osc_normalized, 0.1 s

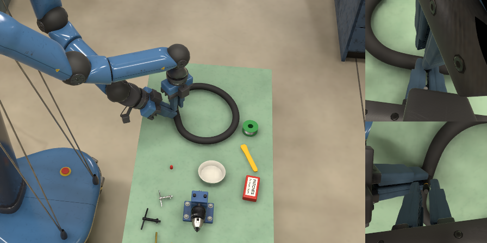R 568 32 70, 0 -1 -100, 72 69 0, 15. L 552 27 32, 73 23 -64, 29 -96 0, 8. Base. Camera 702 -1270 1599, -5 63 -78, 99 11 2

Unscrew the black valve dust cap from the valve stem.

[0.001, 0.001, -0.003, 0.005, -0.004, -0.331, 0.68, 0.000, 0.000, 0.000, 0.000, 0.000, 0.000, 1.00, 0.000, 0.000, 0.000]
